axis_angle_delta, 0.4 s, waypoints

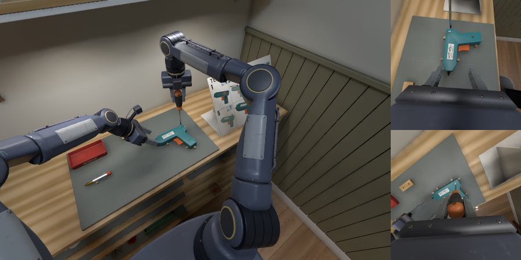R 571 -263 1028, 0 0 -100, -38 -93 0, 33. L 533 -104 906, 4 -60 -80, -100 -7 0, 64. Base. Camera 41 -40 1488, 56 -33 -76, -50 -87 0

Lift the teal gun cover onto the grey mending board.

right position: -2.0 0.1 0.6; rotation: 0.00 0.00 -1.00 50.8; gripper: 0.0
left position: 0.0 0.0 0.0
base: 0.0 0.0 0.0
